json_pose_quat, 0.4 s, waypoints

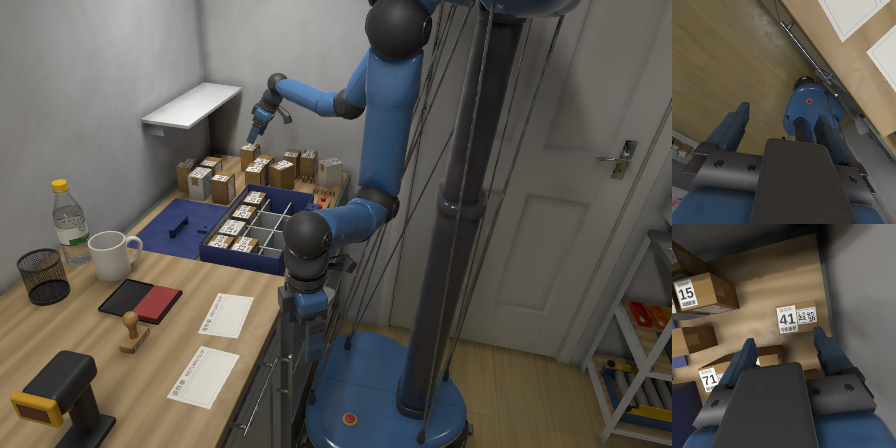R 611 -453 963, 40 -2 -92, -3 -100 1, 81. L 160 510 1000, 0 0 -100, 56 -83 0, 94. Base. Camera 10 1117 1639, 14 -83 -53, -98 -21 6
{"right": {"position": [0.611, -0.453, 0.963], "rotation": [0.005, 0.979, -0.013, 0.206], "gripper": 0.081}, "left": {"position": [0.160, 0.510, 1.000], "rotation": [0.000, 0.955, 0.295, -0.001], "gripper": 0.094}, "base": [0.000, 0.000, 0.000]}

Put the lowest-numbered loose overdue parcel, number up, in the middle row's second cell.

{"right": {"position": [0.623, -0.478, 0.953], "rotation": [0.007, 0.978, -0.015, 0.206]}, "left": {"position": [0.161, 0.510, 1.000]}}
